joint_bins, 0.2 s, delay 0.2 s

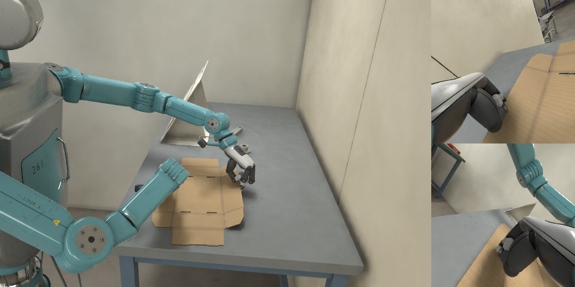R joints 59 5 -64 81 82 -55 -43, 427 156 14, -4 33 -94, -12 94 33, 0, tips 21 44 80, 17 47 124, 6 44 74. L joints 79 36 -79 66 88 -41 -6, 660 180 19, 2 -19 -98, -85 52 -11, 0, tips 21 -45 80, 17 -50 125, 6 -44 74. Torso joints 269. Base. Camera 550 -788 618, 2 91 -42, 100 0 5

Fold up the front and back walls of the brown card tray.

127 128 128 127 128 128 127 0 128 128 128 127 129 128 128 128 128 144 133 123 137 138 108 141 0 128 128 128 128 129 128 128 128 128 129 128 128 128
